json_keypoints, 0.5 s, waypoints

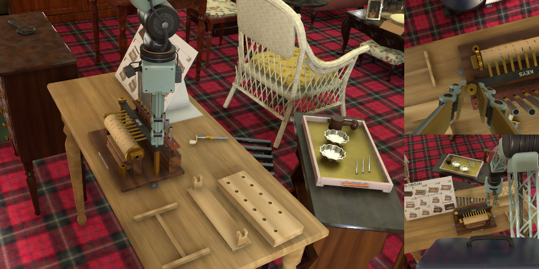R 729 -99 943, 0 0 -100, 38 93 0, 25. Camera 295 -1013 1648, 44 69 -57, 86 -50 7
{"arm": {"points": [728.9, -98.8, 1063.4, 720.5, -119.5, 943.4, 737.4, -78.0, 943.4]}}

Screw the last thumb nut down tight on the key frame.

{"arm": {"points": [729.0, -98.1, 1053.4, 721.6, -116.1, 933.4, 736.3, -80.0, 933.4]}}
